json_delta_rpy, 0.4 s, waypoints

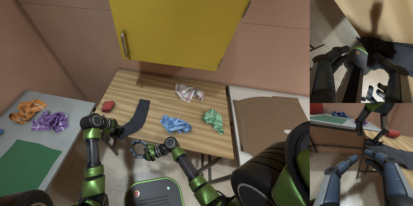R 367 80 800, 48 85 -21, 87 -42 26, 14, tips 0 -16 145, 12 15 147, -12 15 147. L 456 197 805, -5 9 -99, 46 -88 -10, 55, tips 0 37 145, 12 -35 146, -12 -35 146. Base. Head -9 54. Camera 103 -11 1595, 57 -9 -81, -15 -99 0

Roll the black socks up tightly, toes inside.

{"right": {"position": {"x": -0.1, "y": 0.3, "z": 0.1}, "thumb": {"thumb_x": 0.0, "thumb_y": -0.8, "thumb_z": 0.6}, "index": {"index_x": 0.0, "index_y": 0.1, "index_z": 0.1}, "middle": {"middle_x": 0.0, "middle_y": -0.5, "middle_z": 0.1}}, "left": {"position": {"x": -1.8, "y": 1.5, "z": -1.8}, "rotation": {"roll": 0.3, "pitch": 0.4, "yaw": 0.0}, "grip": 0.42, "thumb": {"thumb_x": 0.0, "thumb_y": -2.0, "thumb_z": 1.0}, "index": {"index_x": 0.0, "index_y": -0.4, "index_z": 0.0}, "middle": {"middle_x": 0.0, "middle_y": 0.1, "middle_z": -0.3}}, "base": {"forward": 0.2, "left": 0.1, "turn_left": 0.0}, "head": {"pan": 0.0, "tilt": -0.1}}
